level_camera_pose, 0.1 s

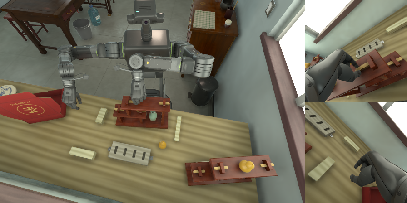R -455 780 440, 0 100 0, -6 0 -100, 13, tips 15 27 124, 15 66 125, 6 44 74, -10 40 66, -21 39 60. L -91 695 417, 1 100 0, 3 0 100, 0, tips 16 -37 124, 16 -59 125, 7 -45 63, -10 -42 56, -22 -42 51. Base. Camera 947, -1 86 51, 100 1 0
R386695360500600500494500400013t500500500i500500500m500500500r500500500l500500500 L477674354501600500503500600000t500500500i500500500m500500500r500500500l500500500 B500500500

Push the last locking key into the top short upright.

Ri500501500m500500499 L476674355501600499503500600000t501490497i502510497m500501501r500501501
